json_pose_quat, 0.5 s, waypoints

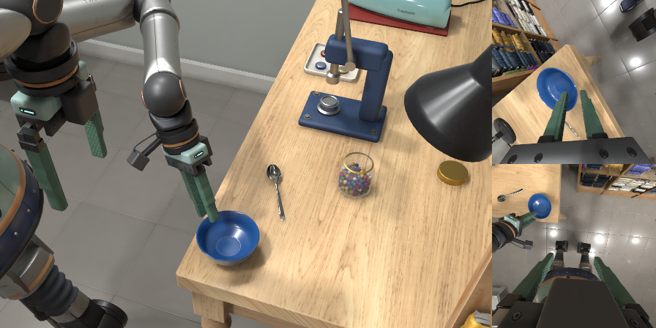R 347 8 325, 0 0 -100, 0 -100 0, 80. L 419 206 55, 34 -17 -92, -82 42 -39, 24. Camera 680 -347 792, -23 66 -71, 94 33 0
{"right": {"position": [0.347, 0.008, 0.325], "rotation": [0.000, -1.000, 0.000, -0.001], "gripper": 0.080}, "left": {"position": [0.419, 0.206, 0.055], "rotation": [0.103, -0.512, 0.836, -0.167], "gripper": 0.024}}

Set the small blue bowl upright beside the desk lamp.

{"left": {"position": [0.406, 0.215, 0.025], "rotation": [0.104, -0.512, 0.836, -0.168], "gripper": 0.032}}
